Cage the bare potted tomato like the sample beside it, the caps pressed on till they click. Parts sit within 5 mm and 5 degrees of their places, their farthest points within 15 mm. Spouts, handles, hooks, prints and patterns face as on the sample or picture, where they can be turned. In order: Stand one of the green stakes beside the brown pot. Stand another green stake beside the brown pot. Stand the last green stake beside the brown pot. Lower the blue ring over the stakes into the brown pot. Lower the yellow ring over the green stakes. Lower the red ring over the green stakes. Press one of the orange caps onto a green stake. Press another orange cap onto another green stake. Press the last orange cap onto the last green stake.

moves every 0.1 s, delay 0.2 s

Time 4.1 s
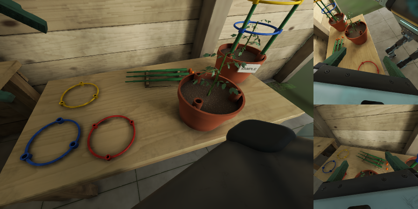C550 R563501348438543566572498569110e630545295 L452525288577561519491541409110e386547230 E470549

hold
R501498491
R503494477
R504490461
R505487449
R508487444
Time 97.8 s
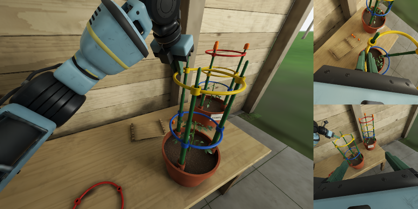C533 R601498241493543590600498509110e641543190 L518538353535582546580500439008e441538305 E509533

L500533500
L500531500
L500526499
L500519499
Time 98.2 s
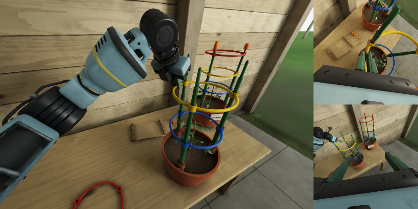C533 R601498241493543590600498509110e641543190 L518551353535582546580500440008e438548306 E509533

L500511500
L500506500
L500502500
hold
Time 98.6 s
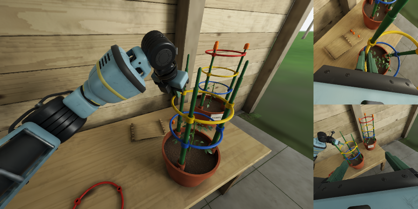C533 R601498241493543590600498509110e641543190 L518560353535582546580500440008e436554306 E509533

hold
L500501500500500500522
hold
hold
hold
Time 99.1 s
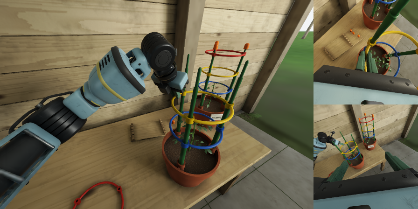C533 R601498241493543590600498509110e641543190 L518560353535582546580499440010e435554306 E509533

L498495497
L493487493
L483482489e485490500
L471483487500501500500
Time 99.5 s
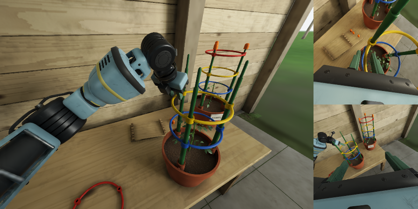C533 R601498241493543590600498509110e641543190 L518560352535582546580499440030e435554306 E509533

L460494490
L451510495500502500500
L449525496499503500500
L451532493499503500500
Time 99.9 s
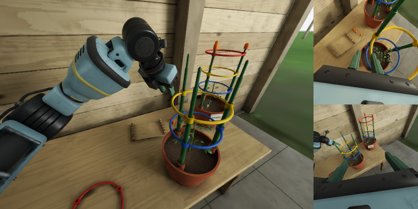C533 R601498241493543590600498509110e641543190 L506554348536581546579499439030e425552306 E509533

L454536489499503501500
L456537486499504501500
L457537484500505501500
L458536484500507500500
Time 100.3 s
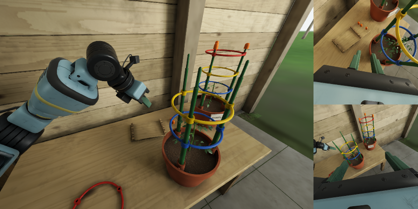C533 R601498241493543590600498509110e641543190 L485566344537582544576499436030e403563299 E509533

L463530487500507500500
L471523492500505500500
L482514495500503500500
L493505498
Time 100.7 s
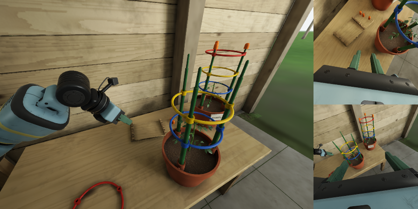C533 R601498241493543590600498509110e641543190 L467581338541582540570500429030e383571285 E509533

L498501500
L500500501
hold
hold
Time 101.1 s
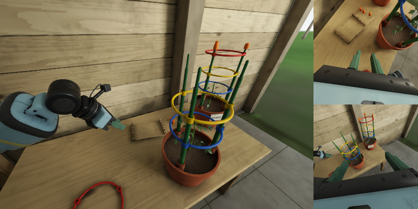C533 R601498241493543590600498509110e641543190 L462585336542582539568500427030e378572280 E509533

hold
B499497502
B498492504
B497487507
B496481510
B496476513
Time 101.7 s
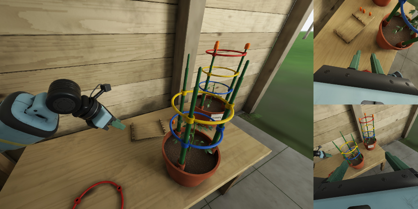C533 R601498241493543590600498509110e642543189 L462585337542582539568500427030e378572280 E509533

B495472516
B494469517
B493467518
B493465519
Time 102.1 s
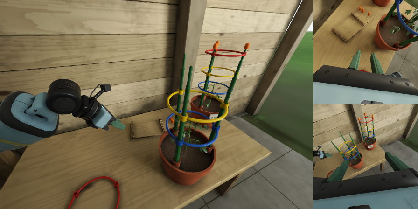C533 R601498241493543590600498509110e641543189 L462585337542582539568500427030e378572280 E509533

B493464520
B493464520
B493465520
B493466519
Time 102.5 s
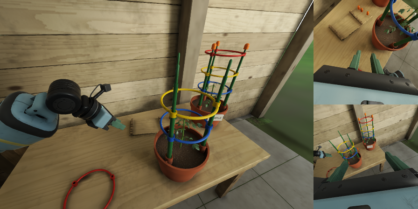C533 R601498241493543590600498509110e641543190 L462585337542582539568500427030e378572280 E509533

B494469517
B495473515
B495477513
B496481511
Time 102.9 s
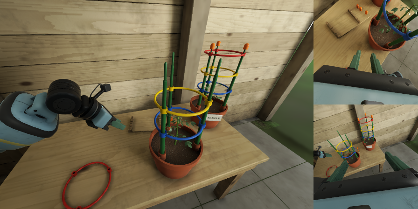C533 R601498241493543590600498509110e641543190 L462585337542582539568500427030e378572281 E509533

B497486508
B498492505
hold
hold
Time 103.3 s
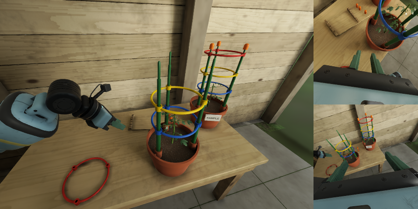C533 R601498241493543590600498509110e641543190 L462585337542582539568500427030e378572281 E509533

hold
hold
hold
hold
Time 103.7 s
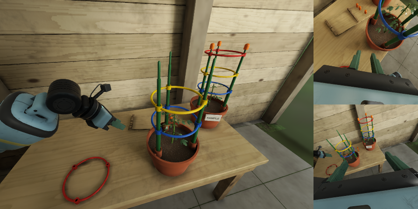C533 R601498241493543590600498509110e641543189 L462585337542582539568500427030e378572280 E509533

hold
L493515497500494500506
L486531493500488500500
L480544489500483500500
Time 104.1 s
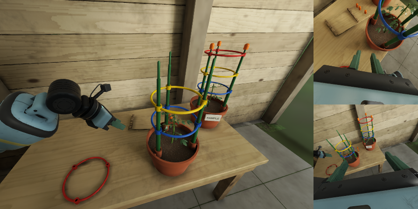C533 R601498241493543590600498509110e641543190 L462586337542582540569500428030e378572280 E509533

L477552487500480500500
L475557485499478500500
L474556484500477500500
L472555481500476501500
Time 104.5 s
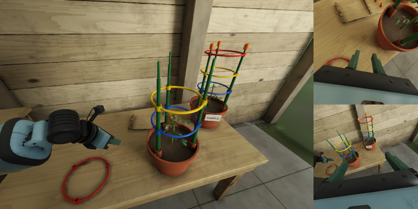C533 R601498241493543590600498509110e641543190 L453606332529582549586500449036e371577271 E509533

L471553480500476501500
L474550483501479500500
L479548486501483500500
L486537492500489500500
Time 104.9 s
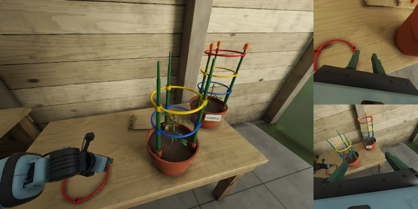C533 R601498241493543590600498509110e641543190 L441630324510582556598501482036e366582260 E509533

L494526498500495500500
L499515500500498500500
L500508500
hold
